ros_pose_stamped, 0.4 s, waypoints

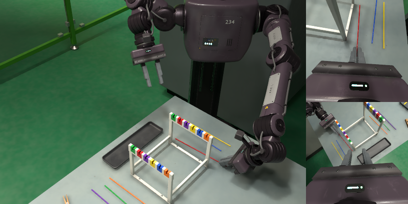R 459 -255 243, 57 27 -78, 33 -94 -8, 32. L 612 -8 16, -40 -56 -73, -81 58 0, 3. Camera 1443 -226 991, -76 -3 -65, -4 100 0
right_pose: {position: {x: 0.4593, y: -0.2551, z: 0.2425}, orientation: {x: -0.931, y: -0.148, z: -0.320, w: 0.094}}
right_gripper: {position: 0.0320}
left_pose: {position: {x: 0.6124, y: -0.0082, z: 0.0156}, orientation: {x: 0.426, y: -0.826, z: 0.168, w: 0.329}}
left_gripper: {position: 0.0027}

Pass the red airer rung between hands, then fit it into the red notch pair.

right_pose: {position: {x: 0.4943, y: -0.1666, z: 0.2621}, orientation: {x: -0.889, y: -0.303, z: -0.261, w: 0.223}}
left_pose: {position: {x: 0.5837, y: -0.0329, z: 0.1676}, orientation: {x: 0.330, y: -0.869, z: 0.269, w: 0.252}}
left_gripper: {position: 0.0001}
